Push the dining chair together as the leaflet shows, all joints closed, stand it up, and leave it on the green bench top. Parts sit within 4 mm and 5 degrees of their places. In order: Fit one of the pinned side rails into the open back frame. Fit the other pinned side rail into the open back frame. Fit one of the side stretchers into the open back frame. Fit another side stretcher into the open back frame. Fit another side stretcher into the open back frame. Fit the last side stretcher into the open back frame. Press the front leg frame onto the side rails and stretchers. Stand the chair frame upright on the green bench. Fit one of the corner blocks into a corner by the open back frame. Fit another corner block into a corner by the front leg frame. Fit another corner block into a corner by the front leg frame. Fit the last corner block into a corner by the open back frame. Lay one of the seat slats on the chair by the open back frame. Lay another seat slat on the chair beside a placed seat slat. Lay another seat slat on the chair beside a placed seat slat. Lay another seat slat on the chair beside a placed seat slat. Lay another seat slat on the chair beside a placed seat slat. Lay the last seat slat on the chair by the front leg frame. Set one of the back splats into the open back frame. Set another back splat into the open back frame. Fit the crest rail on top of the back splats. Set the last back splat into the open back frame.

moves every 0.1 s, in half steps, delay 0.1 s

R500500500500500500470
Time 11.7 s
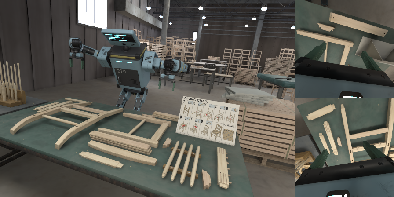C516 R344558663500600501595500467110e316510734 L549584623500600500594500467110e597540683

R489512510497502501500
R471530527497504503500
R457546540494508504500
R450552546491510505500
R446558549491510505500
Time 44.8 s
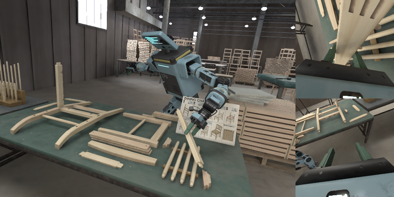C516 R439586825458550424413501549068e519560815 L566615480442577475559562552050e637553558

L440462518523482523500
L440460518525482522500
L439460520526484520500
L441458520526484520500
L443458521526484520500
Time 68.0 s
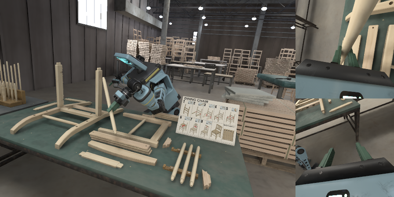C516 R391632841457550425413501550068e464612824 L450595497437572471525555580020e524603559

L410478542519478526500
L414480539520478524500
L416480538520478524500
L419482537520478524500
L424486535521478522500
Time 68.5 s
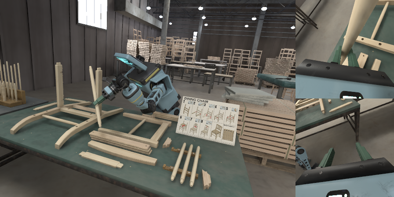C516 R391632841457550425413501550068e464612824 L426589508428562470497541591020e508606564

L429486533521480522500
L433488530521480522500e460506522
L439492526521478522500
L444494524521478522500e453512532
L450496520524480521500e446514540
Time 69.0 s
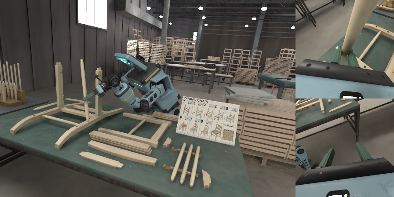C516 R391632841457550425413501550068e464612824 L408586516422553466472519594020e496608571

L452504516523480518500e446514544
L450522509516486513500e447514547
L450540505509492508500e453514549
L466552503503496503500e468522543
L488550502e486528533
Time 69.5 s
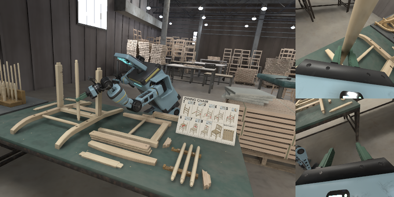C516 R391632841457550425413501550068e464612824 L395592519420548464459500591020e483612583

L500532500e495522517
Le499508506
hold
L502498501
L503502499
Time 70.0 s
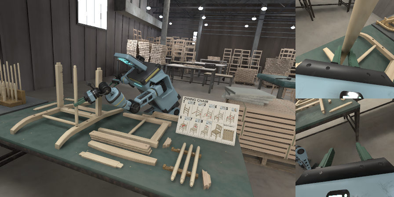C516 R391632841457550425413501550068e464612824 L395597519420548464459500591020e483614586

L502502496
L503504493501500503500e495502507
L505506493e493504512
L502510496e493506512
L500508500
